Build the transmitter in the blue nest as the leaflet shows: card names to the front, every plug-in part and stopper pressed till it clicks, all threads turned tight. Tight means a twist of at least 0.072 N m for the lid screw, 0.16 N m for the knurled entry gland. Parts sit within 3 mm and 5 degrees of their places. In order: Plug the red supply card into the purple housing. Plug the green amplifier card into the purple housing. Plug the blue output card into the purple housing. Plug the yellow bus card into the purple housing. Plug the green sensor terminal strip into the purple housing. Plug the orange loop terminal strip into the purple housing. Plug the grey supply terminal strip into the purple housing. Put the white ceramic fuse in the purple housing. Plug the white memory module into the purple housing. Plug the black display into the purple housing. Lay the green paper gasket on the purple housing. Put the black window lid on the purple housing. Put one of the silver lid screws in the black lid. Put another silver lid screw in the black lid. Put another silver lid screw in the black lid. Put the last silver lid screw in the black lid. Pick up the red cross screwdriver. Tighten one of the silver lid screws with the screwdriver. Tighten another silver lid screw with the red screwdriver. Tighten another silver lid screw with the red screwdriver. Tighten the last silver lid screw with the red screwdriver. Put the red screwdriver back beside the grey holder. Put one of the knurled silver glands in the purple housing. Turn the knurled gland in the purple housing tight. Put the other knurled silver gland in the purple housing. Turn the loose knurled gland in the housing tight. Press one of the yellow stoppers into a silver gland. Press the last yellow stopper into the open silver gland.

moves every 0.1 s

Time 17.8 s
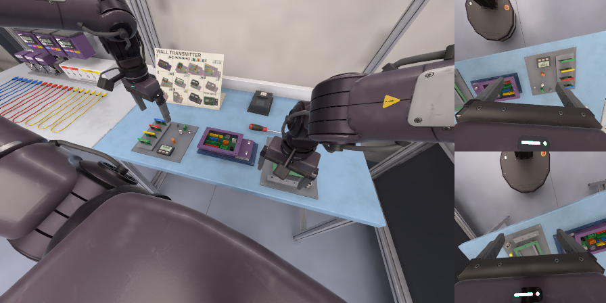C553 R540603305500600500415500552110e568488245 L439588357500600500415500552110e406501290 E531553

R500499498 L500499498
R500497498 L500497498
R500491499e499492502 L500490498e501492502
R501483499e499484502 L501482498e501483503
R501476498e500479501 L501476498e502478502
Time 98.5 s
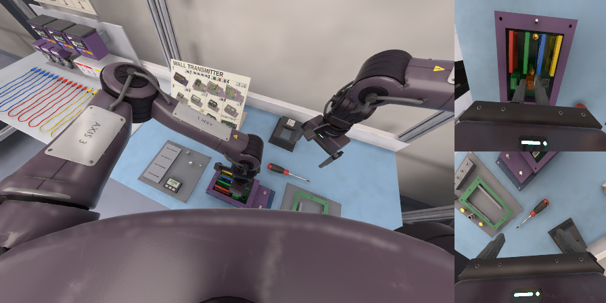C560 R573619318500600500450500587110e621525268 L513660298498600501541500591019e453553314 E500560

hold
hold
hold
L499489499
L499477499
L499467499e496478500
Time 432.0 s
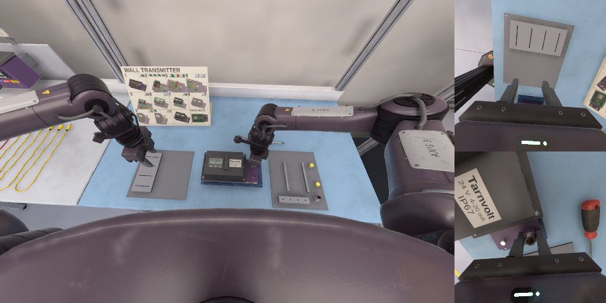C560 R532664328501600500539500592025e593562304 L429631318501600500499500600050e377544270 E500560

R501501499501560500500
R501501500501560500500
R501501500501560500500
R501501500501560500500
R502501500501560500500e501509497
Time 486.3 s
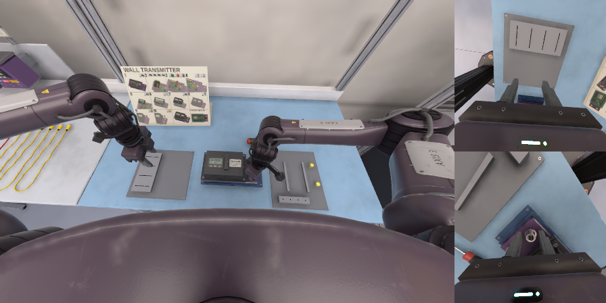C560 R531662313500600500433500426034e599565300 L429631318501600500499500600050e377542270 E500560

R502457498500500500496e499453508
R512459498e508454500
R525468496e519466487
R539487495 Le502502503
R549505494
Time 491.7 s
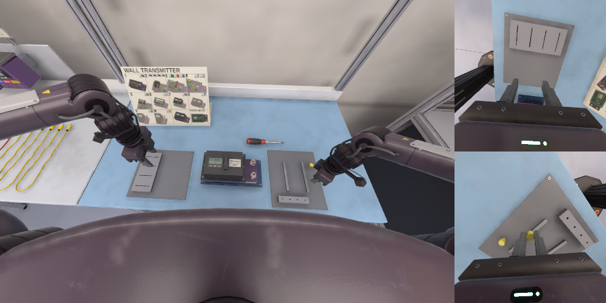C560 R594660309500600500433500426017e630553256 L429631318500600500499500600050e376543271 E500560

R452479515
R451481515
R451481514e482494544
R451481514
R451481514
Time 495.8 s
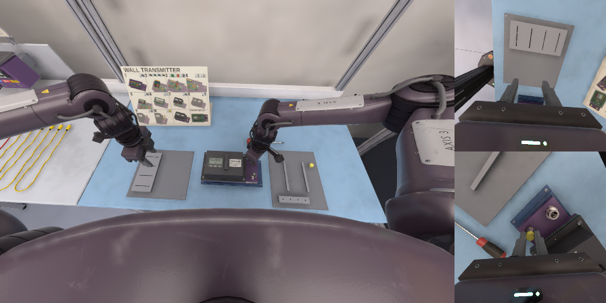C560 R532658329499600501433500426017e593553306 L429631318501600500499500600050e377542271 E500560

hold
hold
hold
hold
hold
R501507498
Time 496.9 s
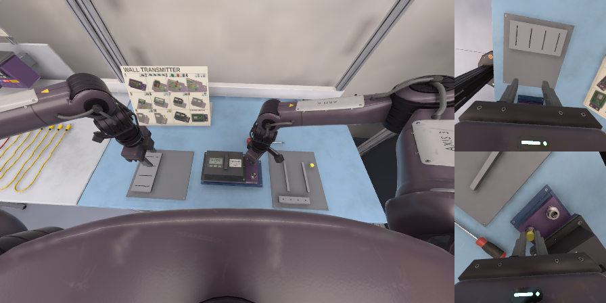C560 R532658328499600501433500426017e593553305 L429631318501600500499500600050e377542270 E500560

hold
hold
hold
R500498499500500500510
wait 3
R501498498
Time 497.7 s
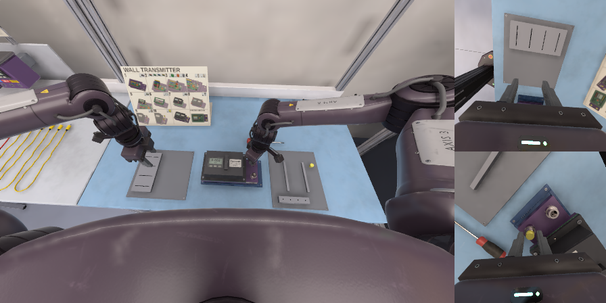C560 R531658329499600501433500426027e593553305 L429631318501600500499500600050e377542270 E500560

hold
hold
hold
R501490499
R501478499e502486500
R501467499
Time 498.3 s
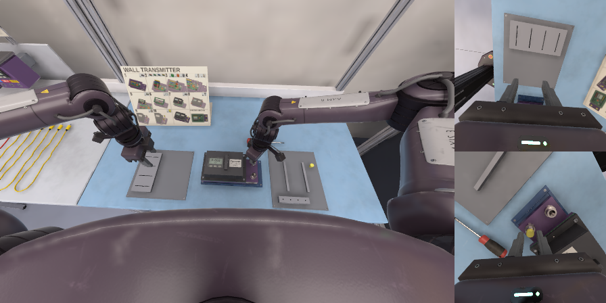C560 R532654328499600501433500426027e594550305 L429631318501600500499500600050e377542270 E500560

R504463498500500500504
R521474499
R539490499
R549504499
R550512499e528501476
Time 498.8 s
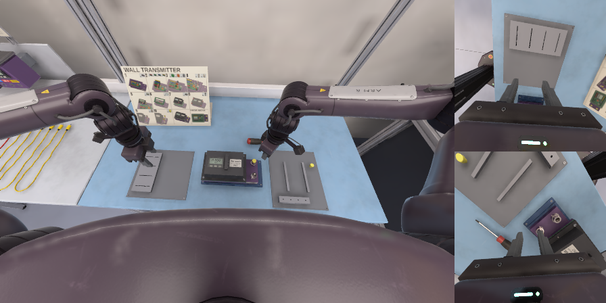C560 R546644328499600501433500426031e607545296 L429631318501600500499500600050e377542270 E500560

R548516499e523502478
R547516499500500499500
R547516499
R547516499
R547515500
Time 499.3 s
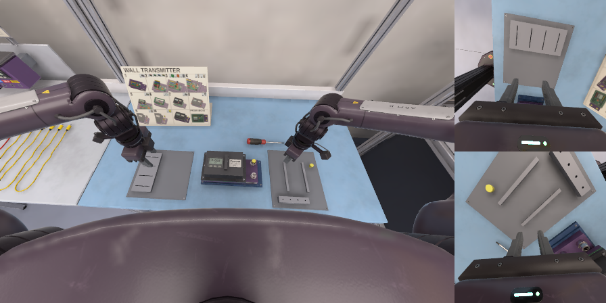C560 R569652328499600501433500426031e619548283 L429631318501600500499500600050e377543270 E500560

R548516499
R547516499
R545515499500500499500
R540513499499500499500
R534511499
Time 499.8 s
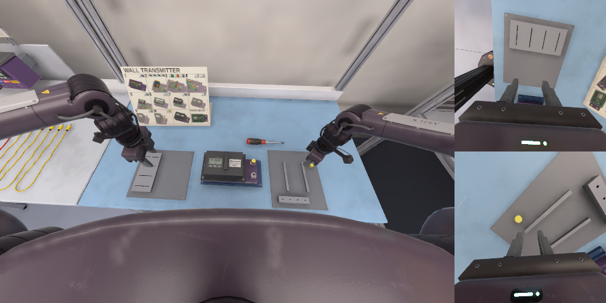C560 R596662329500600500433500425031e624551273 L429631318500600500499500600050e376542270 E500560

R525508500
R516505499
R508502499
hold
hold
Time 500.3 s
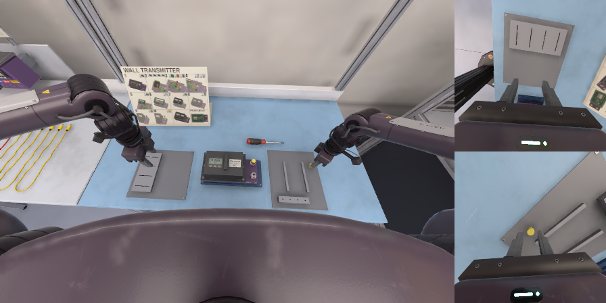C560 R604665329500600500433500426031e625552271 L429631318500600500499500600050e376542270 E500560

hold
hold
hold
R498498500
hold
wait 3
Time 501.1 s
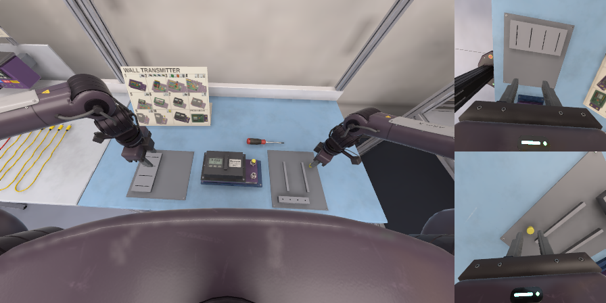C560 R604664329500600500433500426031e625552271 L429631318500600500499500600050e376542270 E500560

hold
hold
R499507499
R499515499
R500516498
R500513499
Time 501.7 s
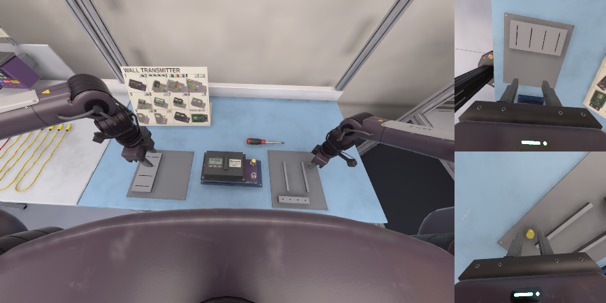C560 R604670329500600500433500426031e624554273 L429631318500600500499500600050e376542270 E500560

R499507499
hold
hold
R500499498501500500470
hold
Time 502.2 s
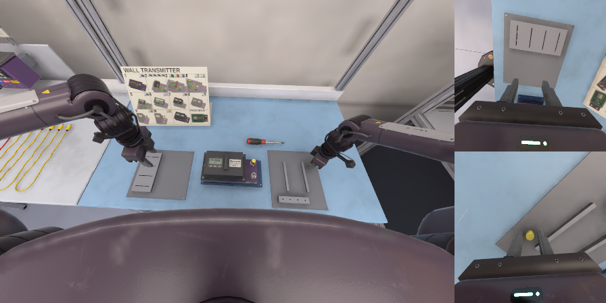C560 R604671329500600501433501426031e624555274 L429631318500600500499500600050e376542270 E500560

R500499499500500500500
hold
hold
hold
hold
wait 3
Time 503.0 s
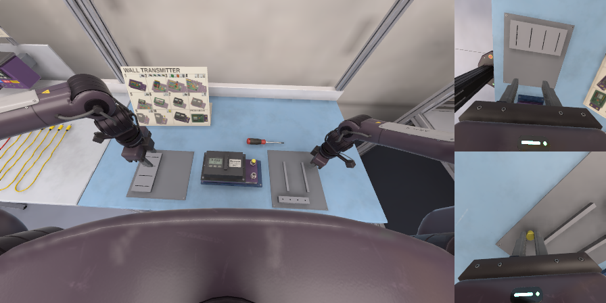C560 R604671329500600500433500426016e624554274 L429631318500600500499500600050e376542270 E500560

R499492499
R497483498
R487477496
R475475493
R464475491
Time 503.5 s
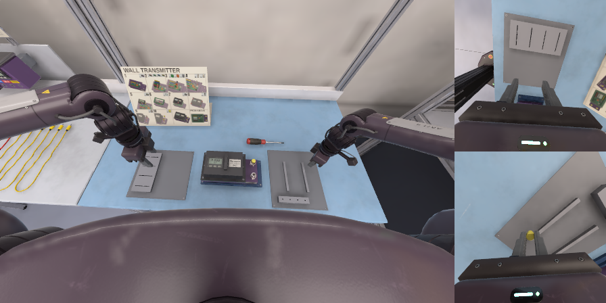C560 R600664328500600501433500426016e625552271 L429631318500600500499500600050e376542270 E500560

R455477489
R451479489
R451480488
R450481488
R450482488e485495526
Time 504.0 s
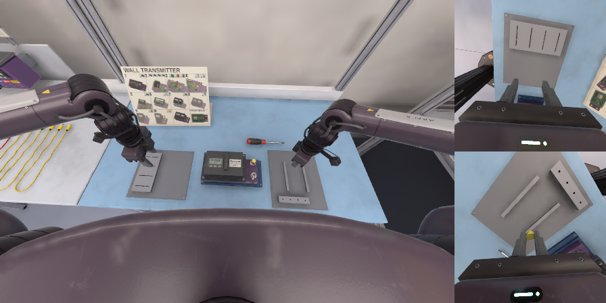C560 R572651322500600501433501426016e622550277 L429631318500600500499500600050e377542270 E500560

R451482487e481493528 Le501503502
R451481488
R451481488
R450482488e469488533
R450487487e463486534
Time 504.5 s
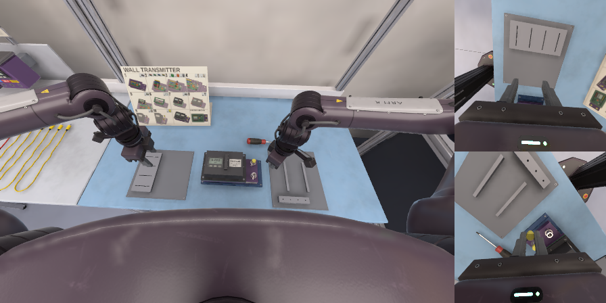C560 R545641316500600501433501426016e610546293 L429631318500600500499500600050e376543270 E500560

R453494488e461493531
R468511491e473506521
R485526495e484515512
R497528498e492516506
R502520499e497511503
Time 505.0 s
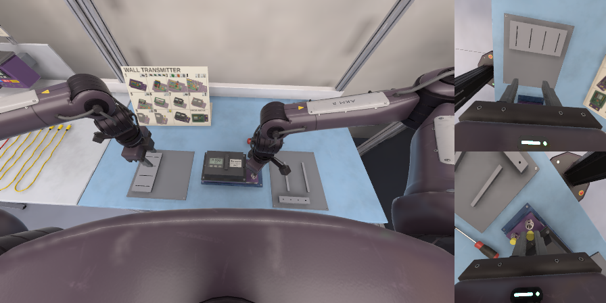C560 R531648312500600500433500426016e597549303 L429631318501600500499500600050e377543270 E500560

R502510499
hold
hold
hold
hold
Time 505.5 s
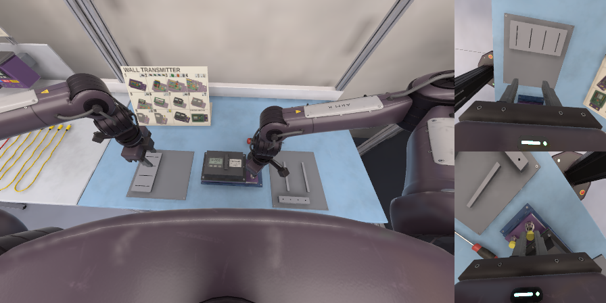C560 R531651312500600500433500426016e597550304 L429631318501600500499500600050e377543270 E500560

hold
R502500499
R503500499
hold
hold
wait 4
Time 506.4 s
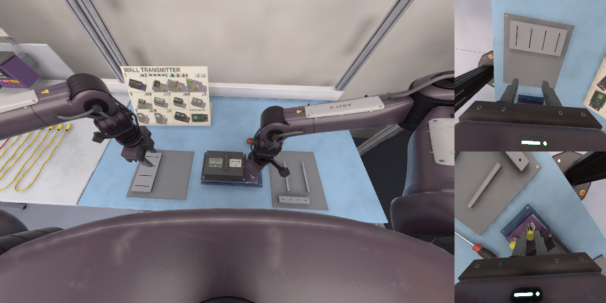C560 R531651312500600500433500426016e597550303 L429631318501600500499500600050e377543270 E500560

R501504499
R500509500501500501500
R500511500
R501510499
R501508499500500501500
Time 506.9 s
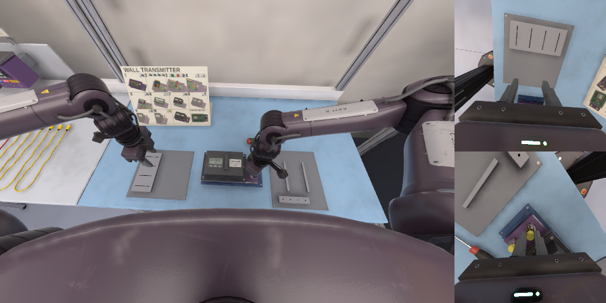C560 R531655313499600501433500426016e597553303 L429631318501600500499500600050e377543270 E500560

R501507499
R501509499
R501511499
R500508500
R501510500
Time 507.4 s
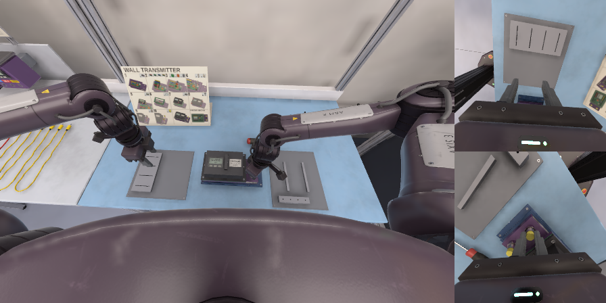C560 R531658313499600501433500425016e597555304 L429631318501600500499500600050e377543271 E500560

R501511500
hold
hold
hold
hold
R501506499
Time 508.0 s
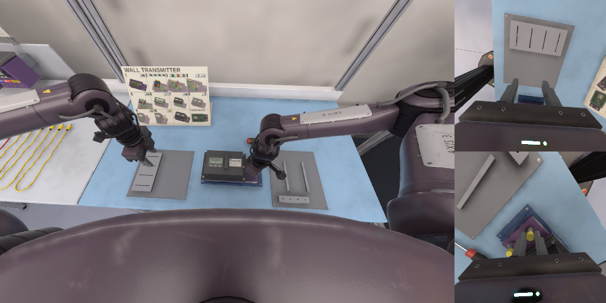C560 R531659314499600501433500425017e596555304 L429631319501600500499500600050e377543272 E500560

R501504499
R501501499
R501498499
hold
hold
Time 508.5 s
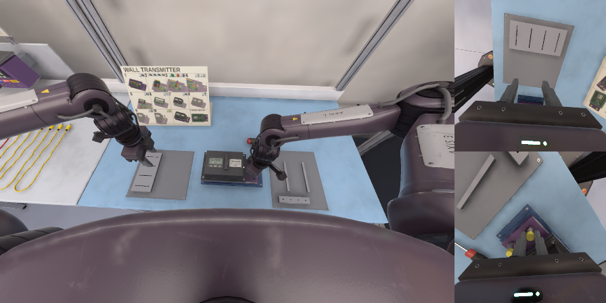C560 R531658312499600501433500425016e597555303 L429631318501600500499500600050e377543270 E500560

R501498499501500500500
hold
hold
R501498499500500500511
hold
hold
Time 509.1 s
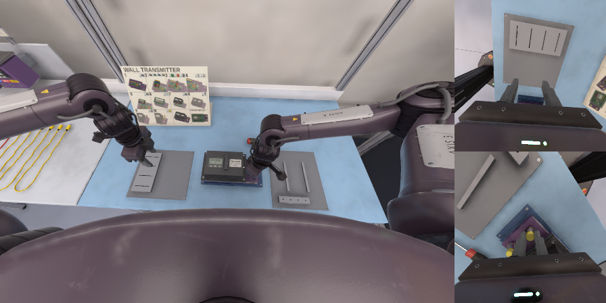C560 R531658312499600501433500425020e597555303 L429631318501600500499500600050e377543270 E500560

hold
R501499499
hold
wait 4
R500500498
hold
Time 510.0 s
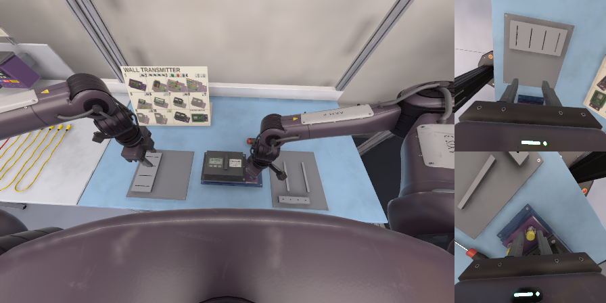C560 R531658313499600501433500425027e597555303 L429631318501600500499500600050e377543270 E500560

hold
hold
R501490499
R501480499e503486500
R501471499
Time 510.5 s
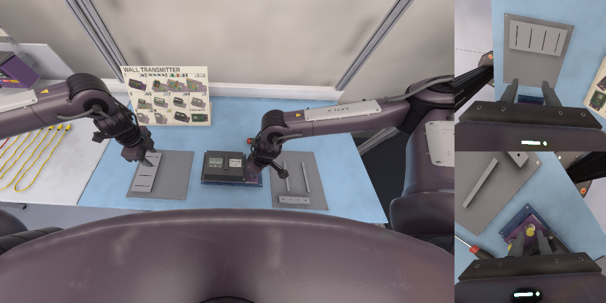C560 R531652312499600501433500425027e597551303 L429631318500600500499500600050e377543270 E500560

R503466498
R514466499
R527471500
R538480501499500499500
R544489501e529492472
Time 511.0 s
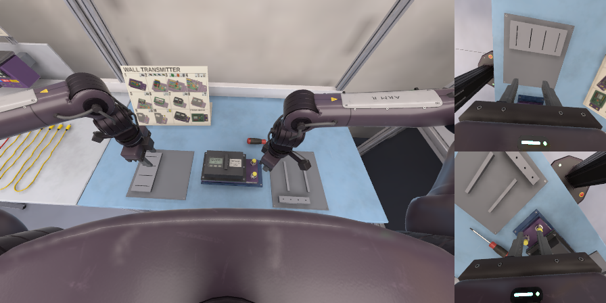C560 R543637313499600501433500425027e608543294 L429631318501600500499500600050e377543270 E500560

R543494500
R537496500
R529497500
R521498500
R511499500
